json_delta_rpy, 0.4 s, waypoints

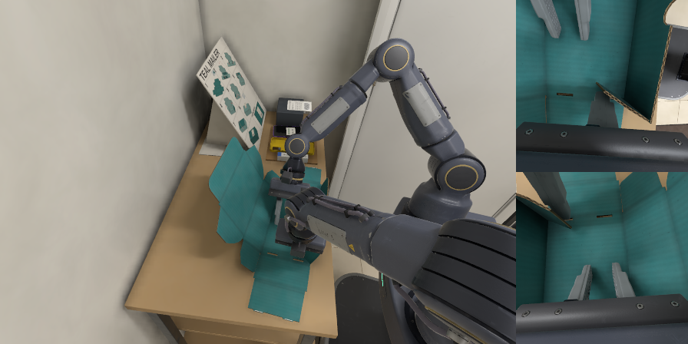R 468 3 18, -4 59 -81, 100 8 1, 30. L 409 95 36, 2 -15 -99, -100 -7 -1, 0. Base. Camera 387 474 680, 23 -68 -70, -95 -33 0

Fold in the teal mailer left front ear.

{"right": {"position": {"x": -1.2, "y": 0.0, "z": -12.6}, "rotation": {"roll": -1.0, "pitch": 0.0, "yaw": 0.1}}, "left": {"position": {"x": -15.5, "y": -29.8, "z": -9.7}, "rotation": {"roll": 6.5, "pitch": 0.8, "yaw": 0.1}}, "base": {"forward": 0.2, "left": 0.5, "turn_left": 0.0}}
